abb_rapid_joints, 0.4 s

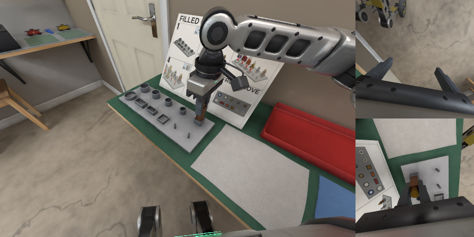R joints 95 35 -84 111 97 -98 32, 390 -106 78, -1 -1 -100, -70 71 0, 19. L joints -62 83 90 122 102 -115 27, 272 419 135, 0 0 -100, 0 100 0, 110. Torso joints 272. Base. Head -5 48. Camera 119 -7 344, 67 -6 -74, -9 -100 0
T_ROB_R: MoveAbsJ [94.6,35.0,-83.6,110.5,97.1,-97.7,31.5], vmax, fine, tool0;
T_ROB_R: g_MoveTo 19.3;
T_ROB_L: MoveAbsJ [-62.3,82.6,90.3,121.9,102.5,-115.2,27.2], vmax, fine, tool0;
T_ROB_L: g_MoveTo 110.0;
Set_torso [272.1];
Set_base [0.0,0.0,0.0];
Set_head [-4.9,48.0];

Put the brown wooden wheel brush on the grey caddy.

T_ROB_R: MoveAbsJ [92.9,35.2,-84.6,111.1,95.1,-96.3,31.6], vmax, fine, tool0;
T_ROB_R: g_MoveTo 14.6;
